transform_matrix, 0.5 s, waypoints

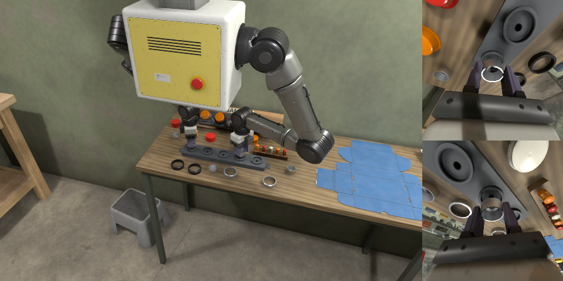R 214 -140 70, -3 -5 -100, 87 -50 0, 39. L 209 101 69, 0 0 -100, -91 -42 0, 39. Base. Camera -797 -351 914, 75 26 -61, 32 -95 -1
right matrix: 0.498 0.867 -0.028 0.214 0.865 -0.499 -0.049 -0.140 -0.056 0.000 -0.998 0.070; gripper: 0.039
left matrix: 0.421 -0.907 -0.002 0.209 -0.907 -0.421 -0.003 0.101 0.002 0.003 -1.000 0.069; gripper: 0.039
base: 0.000 0.000 0.000

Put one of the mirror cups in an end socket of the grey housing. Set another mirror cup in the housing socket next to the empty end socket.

right matrix: 0.495 0.867 -0.063 0.215 0.860 -0.499 -0.107 -0.138 -0.124 -0.001 -0.992 0.069; gripper: 0.033
left matrix: 0.421 -0.907 -0.002 0.210 -0.907 -0.421 -0.003 0.102 0.002 0.004 -1.000 0.069; gripper: 0.032
